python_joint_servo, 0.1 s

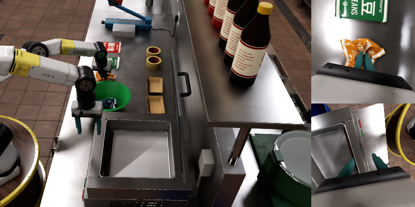R joints 59 -6 28 117 -6 64 -74, 383 -368 285, 0 0 -100, -71 71 0, 65. L joints -1 72 14 42 -38 59 -124, 861 128 18, 24 16 -96, 58 -82 0, 8. Camera -106 -1097 1224, 57 47 -67, 69 -72 8
right.servo_j([1.038, -0.100, 0.494, 2.034, -0.100, 1.111, -1.288])
right.gripper.move(0.065)
left.servo_j([-0.014, 1.259, 0.237, 0.727, -0.666, 1.025, -2.169])
left.gripper.move(0.008)

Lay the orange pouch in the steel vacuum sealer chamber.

left.servo_j([-0.014, 1.247, 0.244, 0.722, -0.658, 1.047, -2.180])
left.gripper.move(0.005)
